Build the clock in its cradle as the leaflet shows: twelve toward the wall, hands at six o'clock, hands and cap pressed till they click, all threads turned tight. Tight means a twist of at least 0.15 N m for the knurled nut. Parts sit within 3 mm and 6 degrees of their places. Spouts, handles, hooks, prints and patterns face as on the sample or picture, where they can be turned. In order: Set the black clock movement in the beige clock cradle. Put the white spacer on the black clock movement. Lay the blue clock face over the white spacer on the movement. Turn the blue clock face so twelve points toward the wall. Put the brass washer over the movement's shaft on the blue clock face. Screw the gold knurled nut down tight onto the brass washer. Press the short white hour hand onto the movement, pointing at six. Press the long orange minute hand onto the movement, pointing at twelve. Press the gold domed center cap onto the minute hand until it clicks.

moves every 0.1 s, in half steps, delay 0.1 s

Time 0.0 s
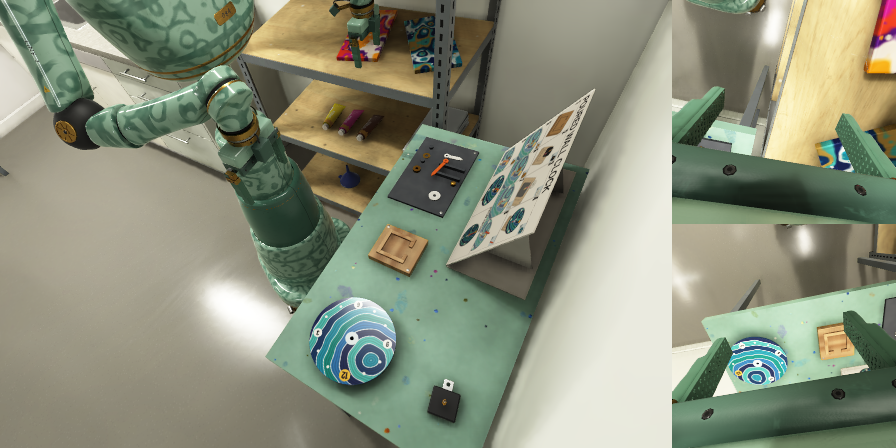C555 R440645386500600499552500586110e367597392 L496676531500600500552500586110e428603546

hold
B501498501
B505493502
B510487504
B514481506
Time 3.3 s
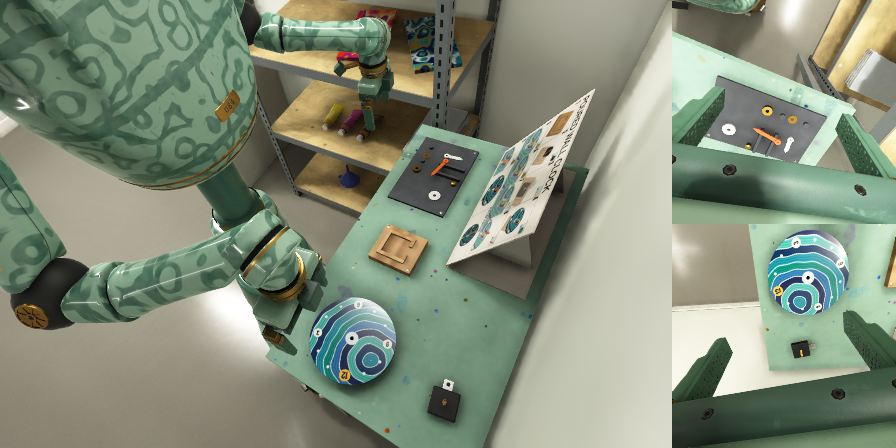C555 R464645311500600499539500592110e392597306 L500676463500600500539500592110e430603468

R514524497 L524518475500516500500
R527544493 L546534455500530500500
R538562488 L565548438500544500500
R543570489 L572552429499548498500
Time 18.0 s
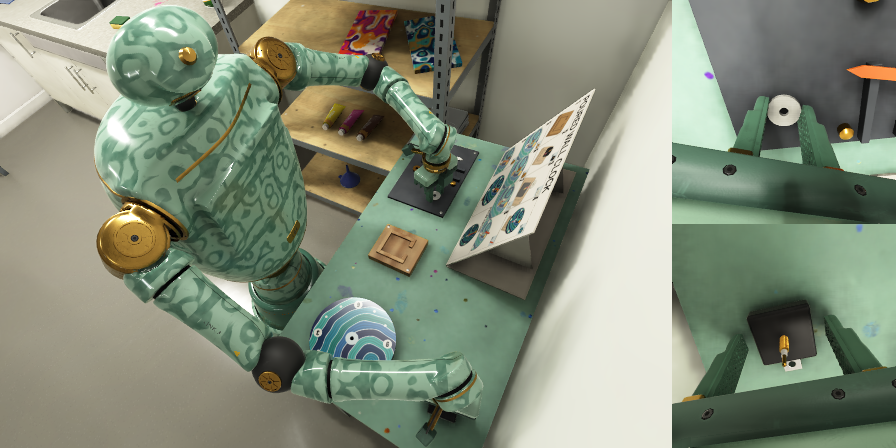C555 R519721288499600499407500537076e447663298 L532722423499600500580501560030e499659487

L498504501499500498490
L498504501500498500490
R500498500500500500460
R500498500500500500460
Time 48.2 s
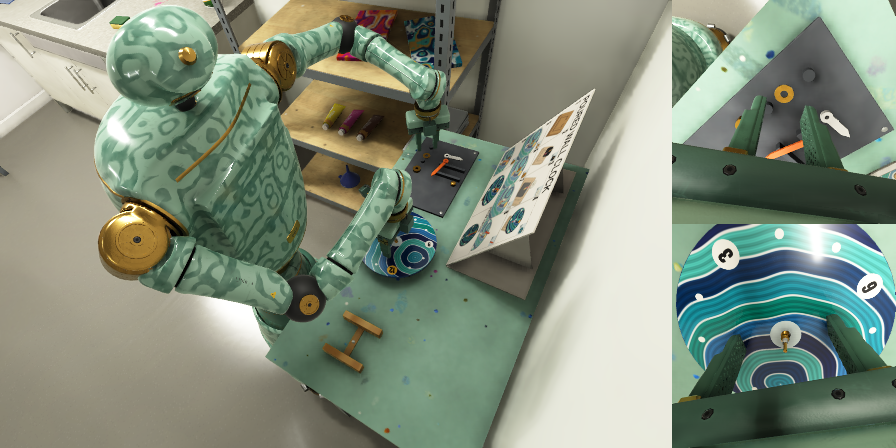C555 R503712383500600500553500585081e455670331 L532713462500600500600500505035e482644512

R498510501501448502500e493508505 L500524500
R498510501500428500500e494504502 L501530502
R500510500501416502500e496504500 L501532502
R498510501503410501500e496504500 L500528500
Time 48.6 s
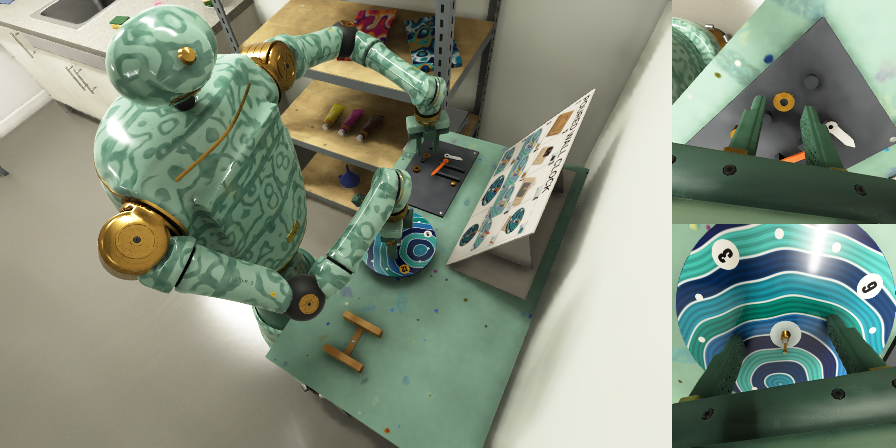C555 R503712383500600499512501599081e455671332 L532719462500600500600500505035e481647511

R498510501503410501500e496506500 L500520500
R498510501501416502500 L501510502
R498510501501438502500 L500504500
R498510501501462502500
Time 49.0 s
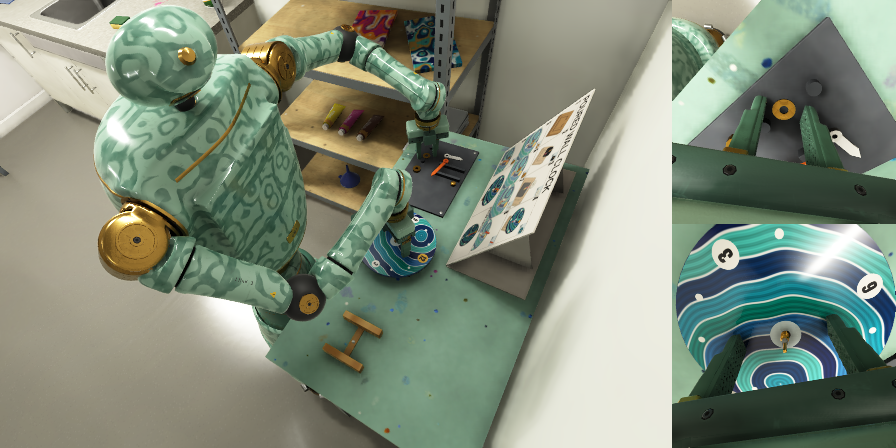C555 R503712383500600499450501587081e455670331 L532722462500600500600500505035e481650510

R496510502501480502500
L500504500500502500465
hold
hold
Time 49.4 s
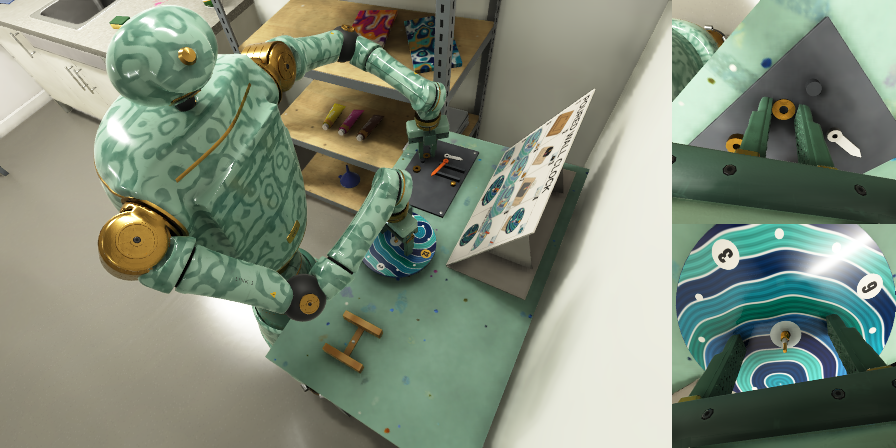C555 R503712383500600499439500580081e455670331 L532722462500600500600500504021e481650510

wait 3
R496500502 L500496500
R496488502 L499484498
R497466499 L495466487
R494450490 L488456470
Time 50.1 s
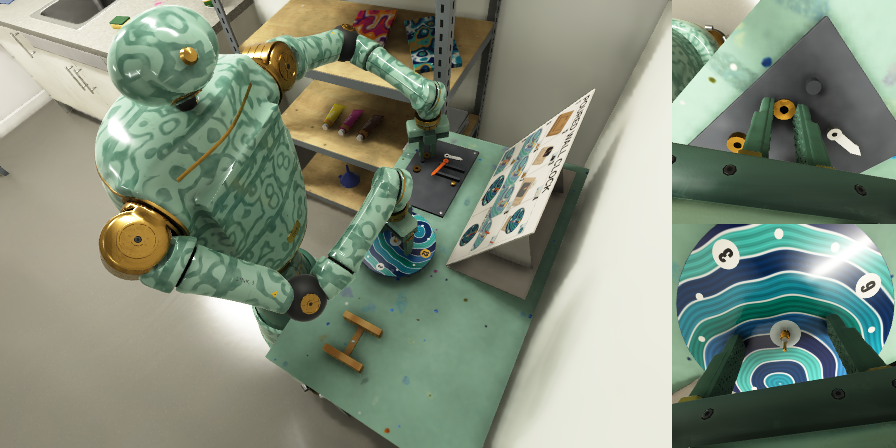C555 R503711383499600499439500579081e455670331 L532721462500600500600500504020e481649510

R485456469 L477458440
R473468446 L467464414
R461484421 L462468399
R451496401 L459470391e536548442
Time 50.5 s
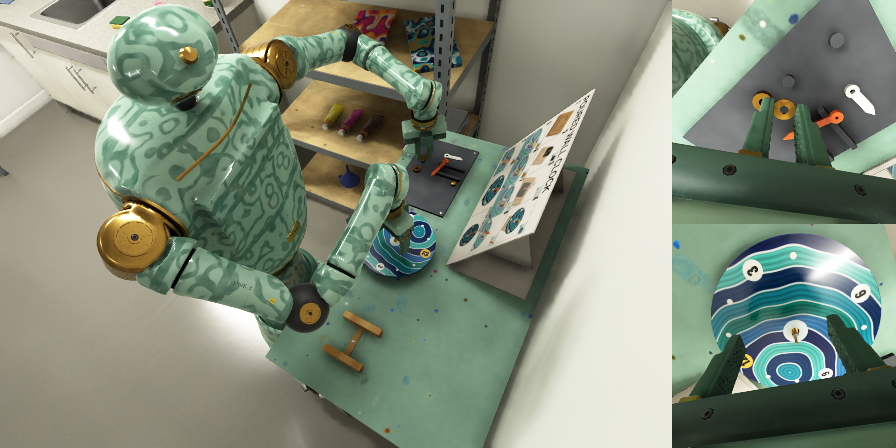C555 R500702377500600500439500580081e457665321 L528712450500600500600500504020e485650508

R446500395e451494392 L459472391
R444502396e440494397 L459474389500498500500
R446502397e430498408 L459478389
R446502397e422498415 L459484389
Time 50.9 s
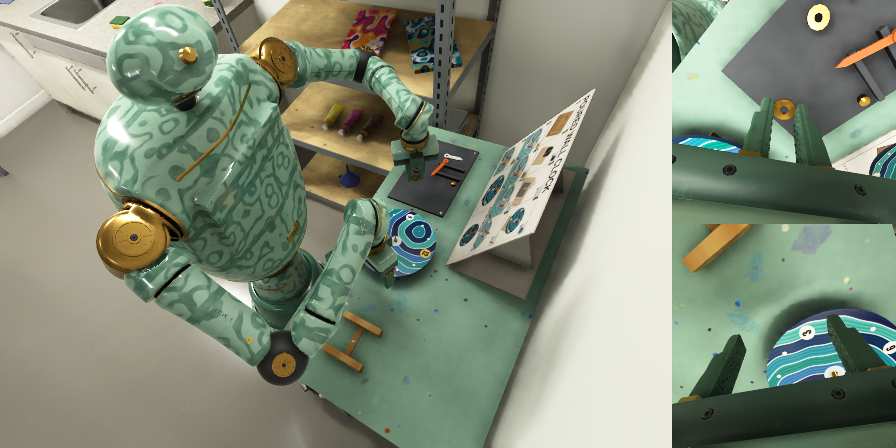C555 R489701354500600500439500580081e446665299 L519706425500600500600500504020e494659493

R447502398e419496423 L458488388
R453502407e420496438 L458490388
R465502432 L458492394
R475500456 L461492401
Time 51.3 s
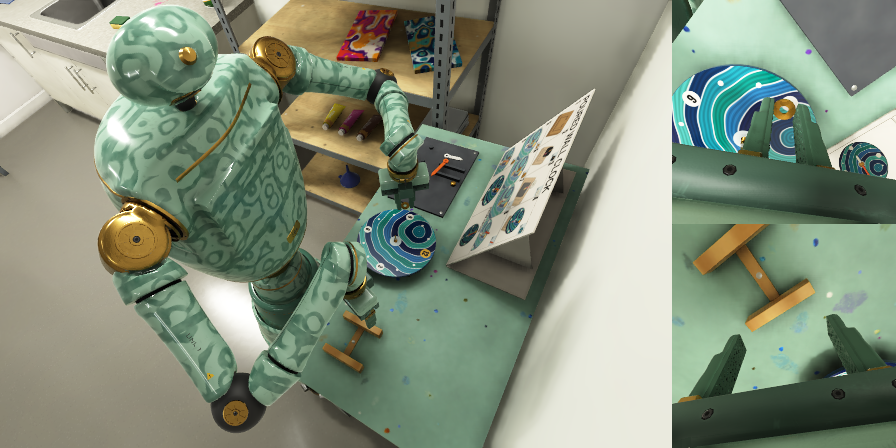C555 R478701333500600500439500579081e429664282 L509703400500600501600500505020e504663471

R487500479 L472494427
L483494453
L492498480e498508479
hold
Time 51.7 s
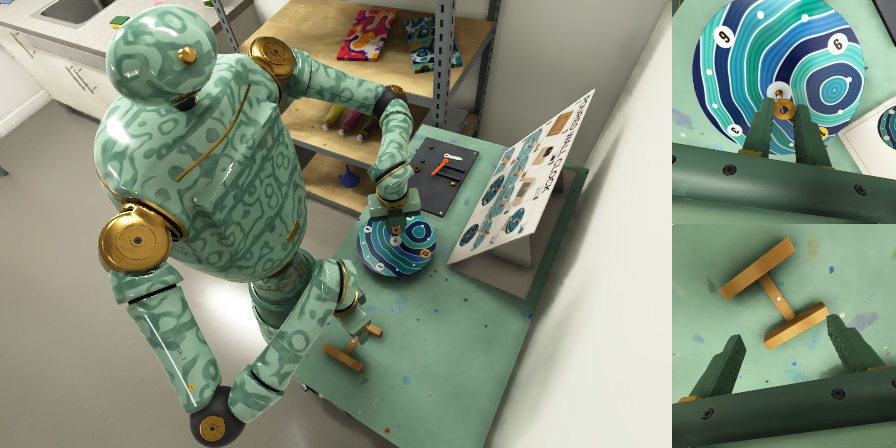C555 R474702327499600500439500579081e423663279 L503701384500600500600500505020e508662454

L498500501
hold
R500500500
L501502502
L499506503
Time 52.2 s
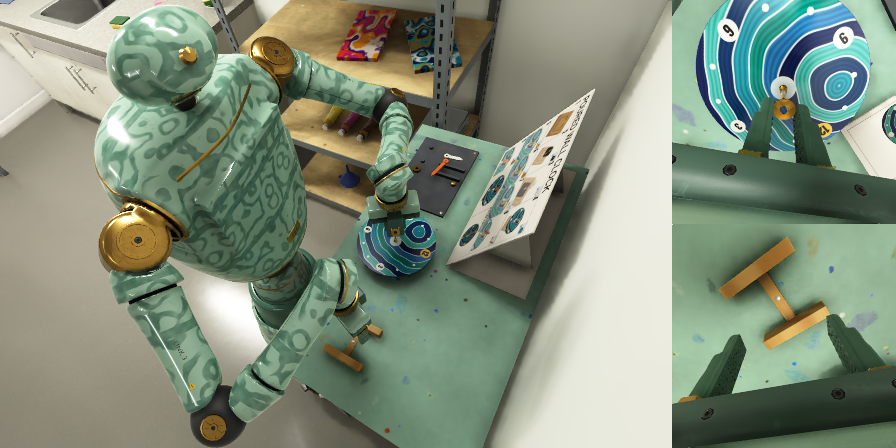C555 R475702327499600500439500580081e424663279 L503701383500600500600500505020e507663453

L497512503
L496518502
L498522501
L500522500
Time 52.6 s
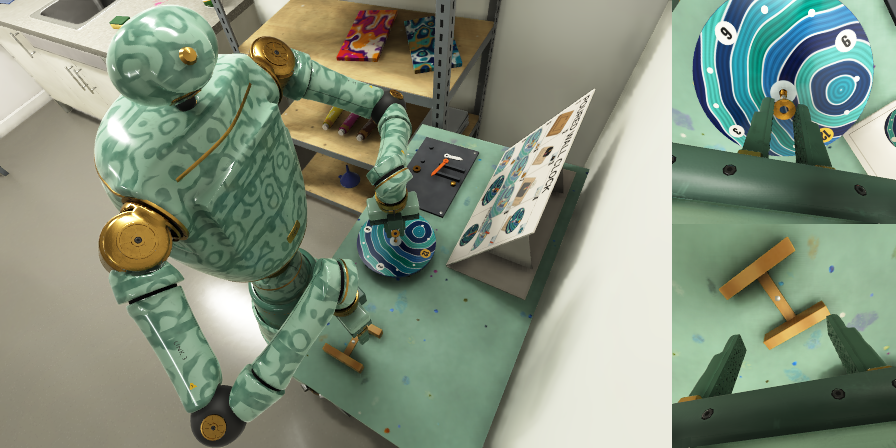C555 R475702327499600500439500580081e424663279 L502704383500600500600500505020e506665454

L498522501
L498522501
L500522500
L500520500
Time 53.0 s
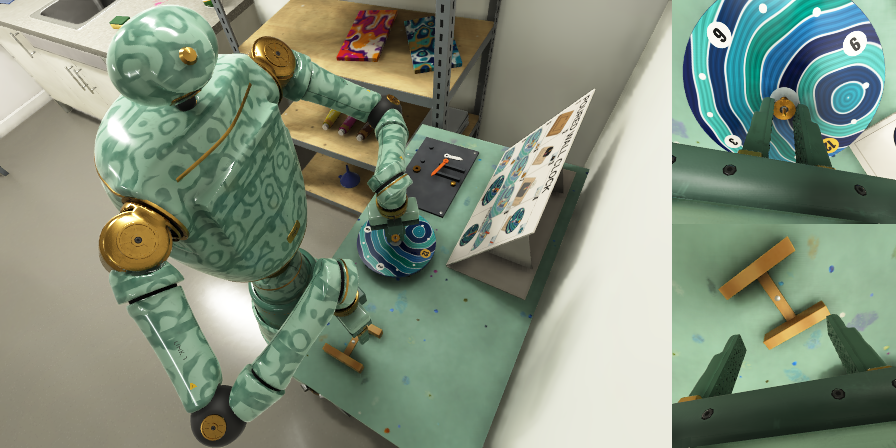C555 R475702327499600500439500580081e424663279 L502709383500600500600500505020e503669454

L500514500
L500508500
hold
hold
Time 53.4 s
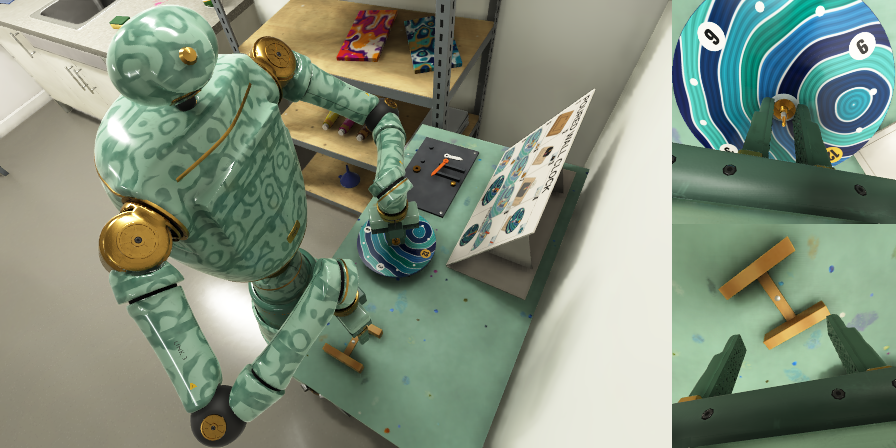C555 R475702327499600500439500580081e424663279 L502713383500600500600500505020e502671454

hold
hold
L498500501
L498498501500500500512
Le494506500
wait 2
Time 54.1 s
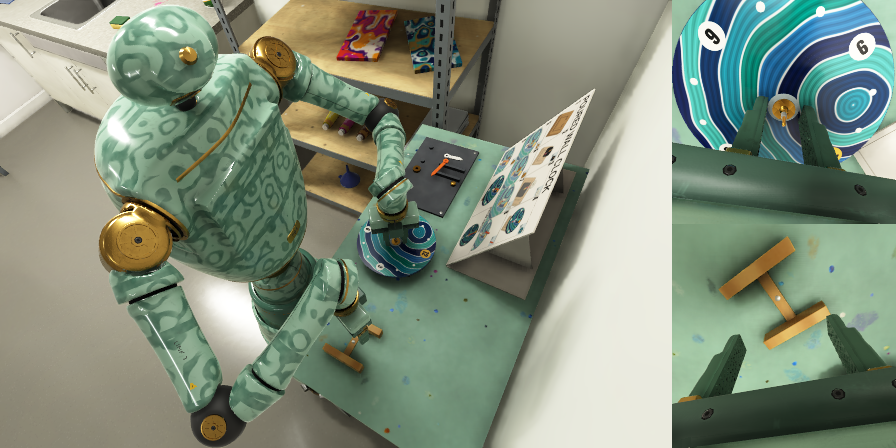C555 R475702327499600500439500580081e424663279 L502712383500600500600500505032e501671454

L500498500
L500488500
L499476503
L502460510
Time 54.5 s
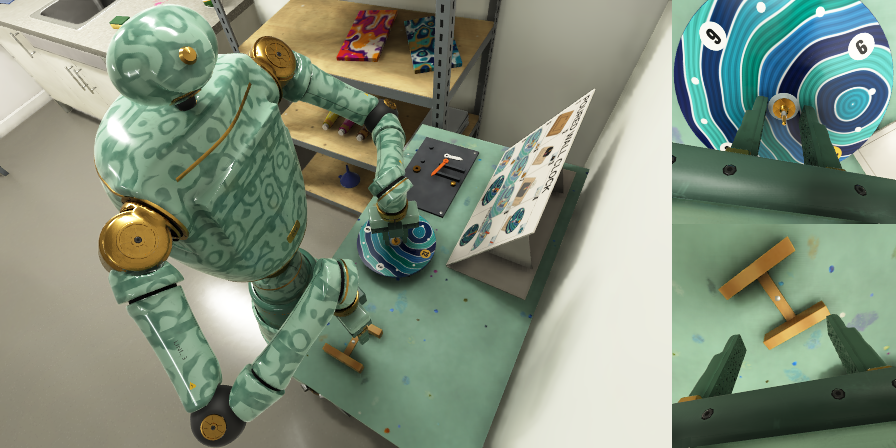C555 R475702327499600500439500580081e424663279 L502711383500600500600500505032e502671454

L507452523500498500500
L517466551500494500500
L525484583500490500503e495484582
L529500603500490500500e477494601
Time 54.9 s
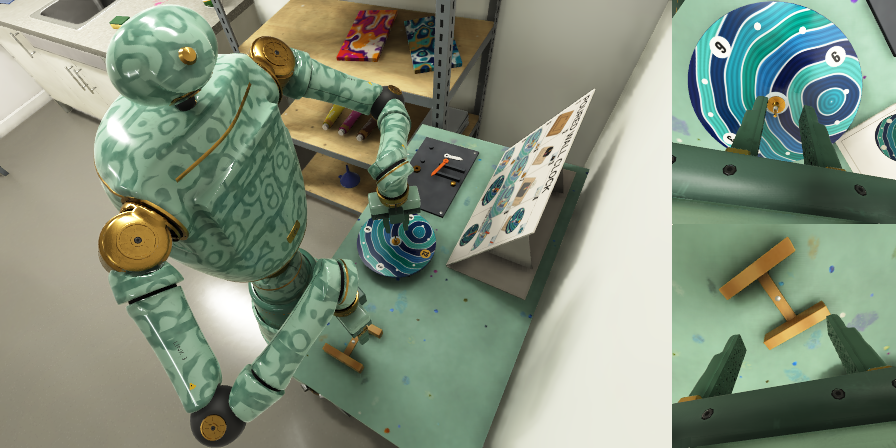C555 R475702327499600500439500580081e424663279 L504703389500600500600500507032e506664460

L532508610500488500500e466490607
L534514614500488500500e457484606
L536518613500488500500e451480600
L536522613502488499500e449474592
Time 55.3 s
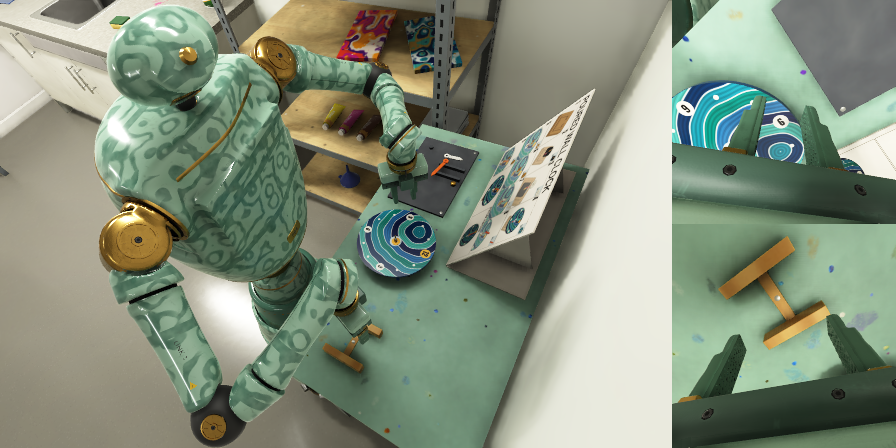C555 R475702327499600500439500580081e424663279 L512704413500600499599500516035e499662484

L532526610502488499500e450466583
L532526608500488500500e453458574
L530524598500488500500
L523518573502492499500
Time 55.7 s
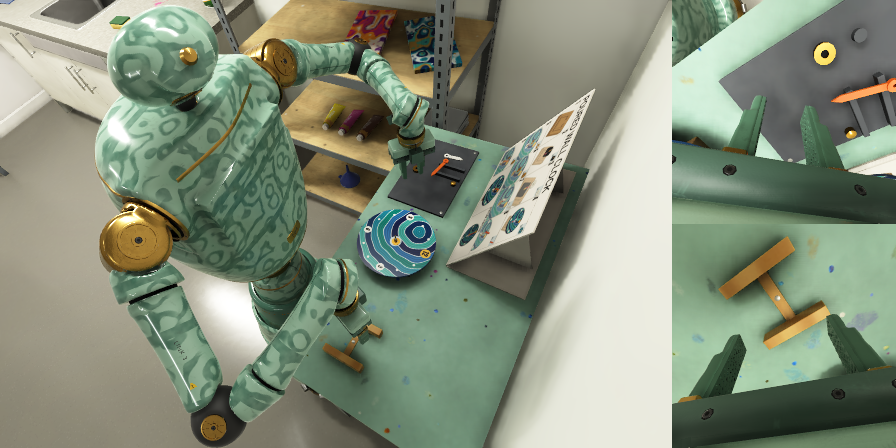C555 R475702327499600500439500580081e424663279 L519710438500600499597500525035e487654503

L515510546502494499500
L507504523
hold
hold
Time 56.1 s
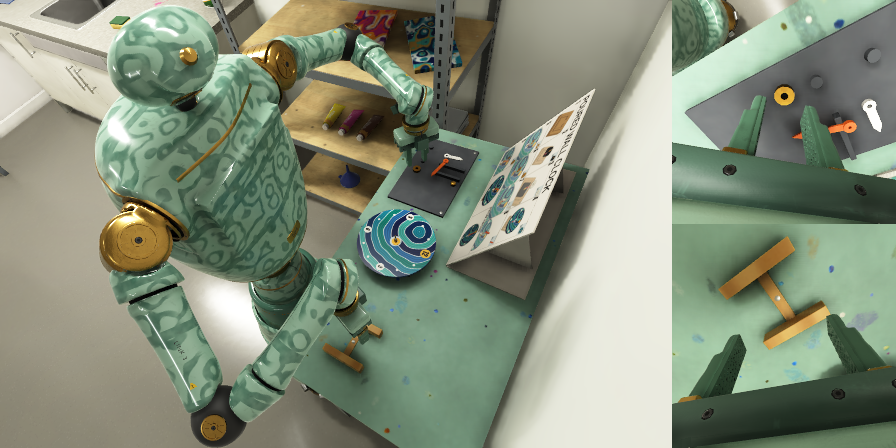C555 R475702327499600500439500580081e424663279 L523713449500600500596500530035e483648509

hold
hold
hold
L497500499
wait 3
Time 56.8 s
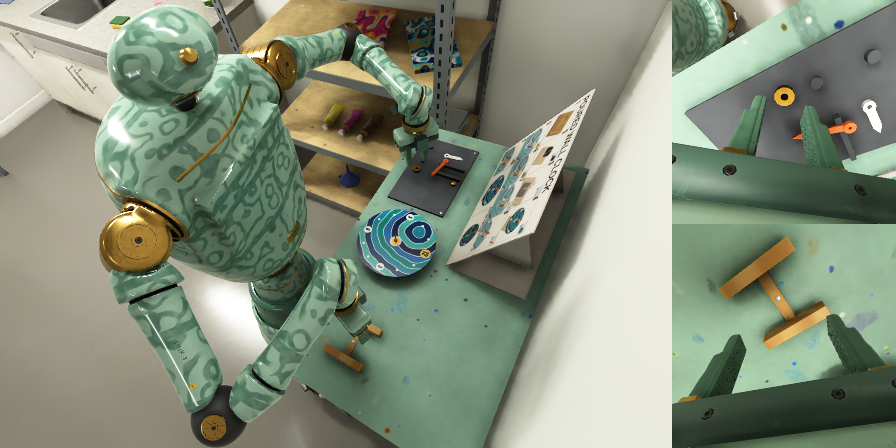C555 R475702327499600500439500580081e424663279 L523713449500600500595500530035e483648509

L498504501
L498512501
L501522502
L501528502
L500528500
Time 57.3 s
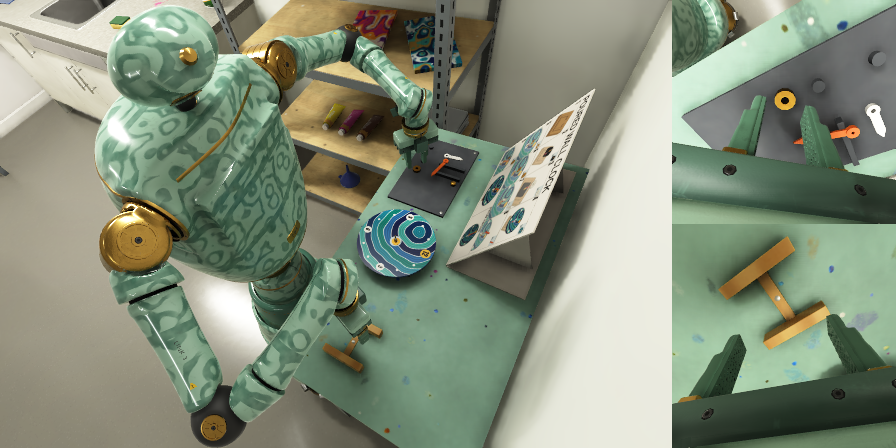C555 R475702327499600500439500580081e424663279 L523716449500600500595500530035e483650509

L500526500
L498516501
L499508498
L500502500
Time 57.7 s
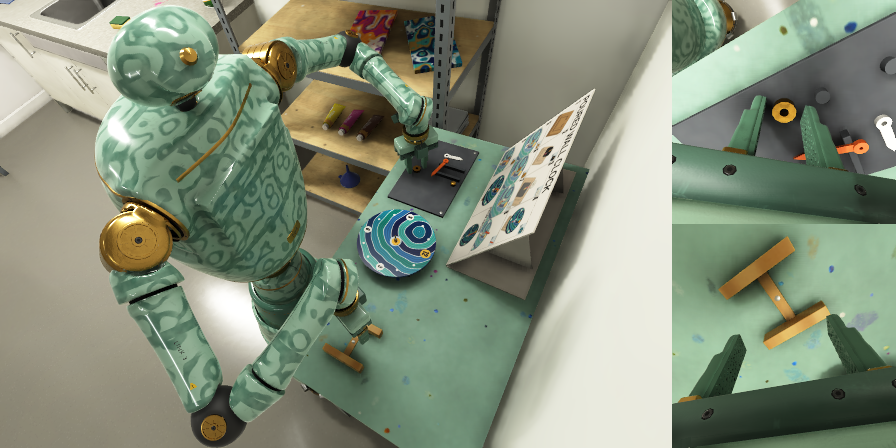C555 R475702327499600500439500580081e424663279 L523721449500600500595500530035e482652508

hold
hold
L500500500500500500465
hold
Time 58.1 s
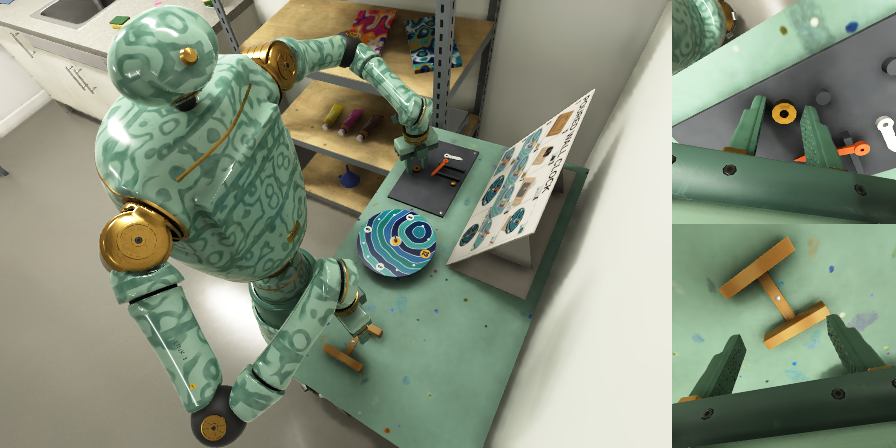C555 R475702327499600500439500580081e424663279 L523722449500600500595500530035e482653508

hold
hold
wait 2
L498490501
L497480499
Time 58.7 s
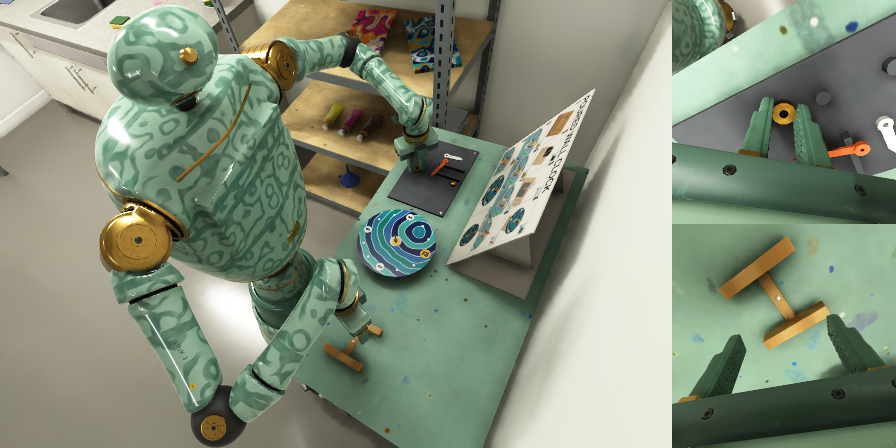C555 R475702327499600500439500580081e424663279 L523722449500600500595500530021e482653508

L495466487500494500500
L490456472500482500500
L483456442500464500500
L474462416499448503500
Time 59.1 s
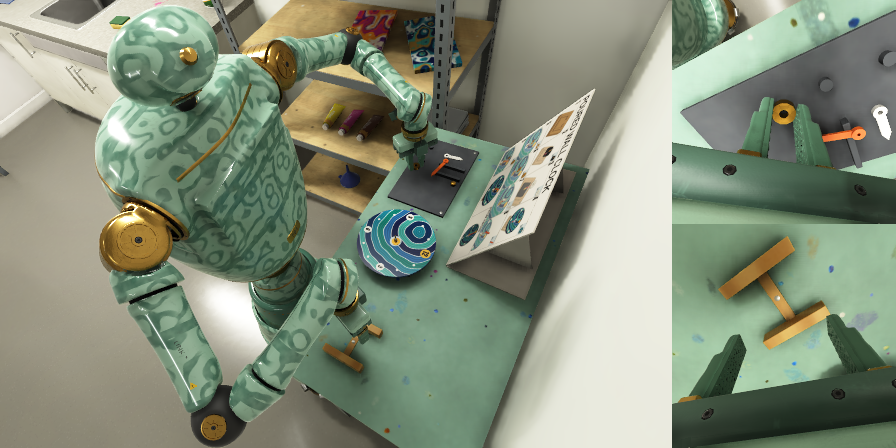C555 R475702327499600500439500580081e424663279 L522715446501600500593499536021e484651508

L468464401498438501500
L465466395500434500500
L466470391498432501500
L466476391498432501500e552522407
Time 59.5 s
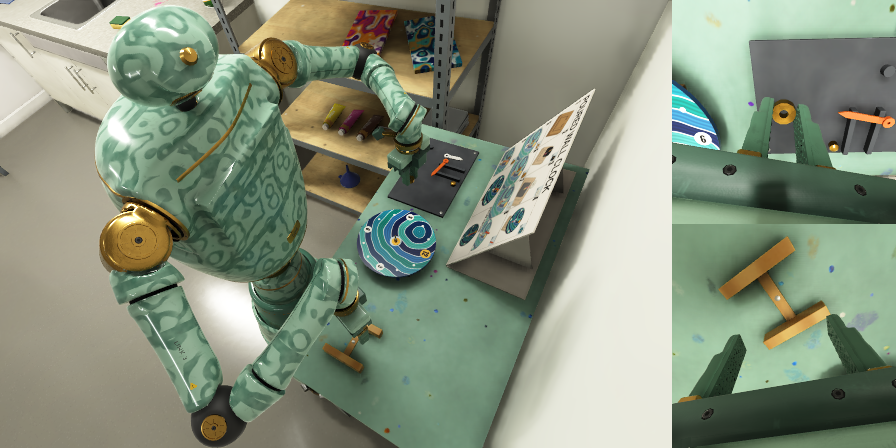C555 R475702327499600499439500580081e424663279 L515707426500600500569500573021e494657494

L466482391498432501500e548516400
L465486389498430501500e545504395
L464488392498432501500e539498395
L467490399498438501500e530494401
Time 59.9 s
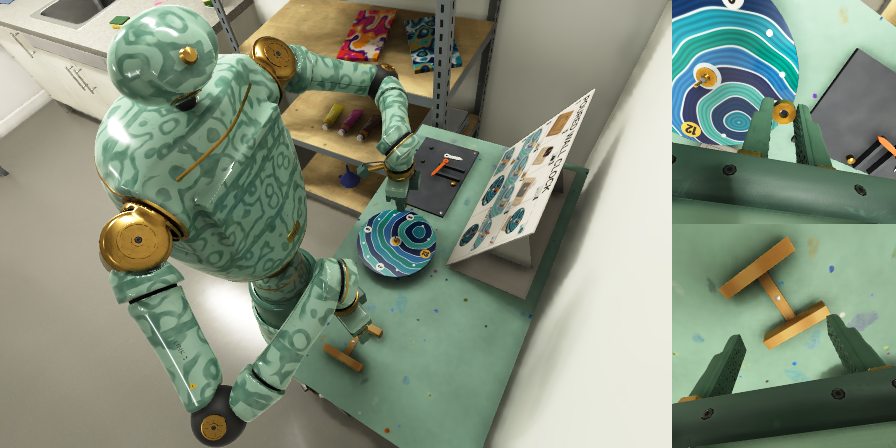C555 R475702327499600499439500579081e424663279 L508703401500600500524500597021e505660472

L477492427498454501500e518494428
L484494457498472501500
L492496482498486501500
L498498494
